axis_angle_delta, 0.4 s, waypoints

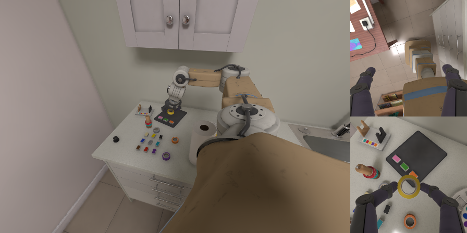R 389 -614 156, 38 -36 -85, -75 -66 -6, 39, tips 0 -28 146, 0 28 146. L 304 166 456, 0 0 -100, 0 -100 0, 126, tips 0 75 146, 0 -74 147. Base. Head -61 38. Camera 57 -78 611, 38 -68 -62, -87 -49 0

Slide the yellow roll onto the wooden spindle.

right position: 14.9 6.0 -3.2; rotation: -0.18 0.11 0.98 15.8; gripper: 2.4; thumb: 0.0 0.9 -0.2; index: 0.0 -1.4 -0.4
left position: 0.0 0.0 0.0; rotation: -0.93 0.30 0.20 0.1
base: 0.0 0.0 0.0
head: 0.1 0.0
